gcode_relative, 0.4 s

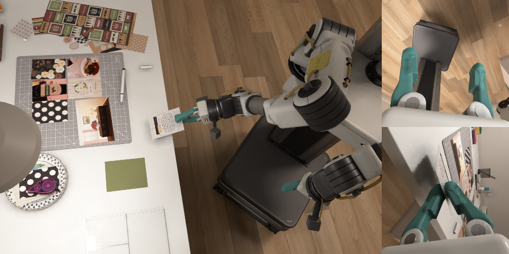R 366 -398 59, 66 -65 -38, 27 -26 93, 0. L 402 -14 177, 0 0 -100, 0 -100 0, 72. Camera 795 -218 963, -43 -14 -89, -57 80 15

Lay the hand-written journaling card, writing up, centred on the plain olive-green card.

T1 G91 G1 X11.6 Y-0.5 Z2.1
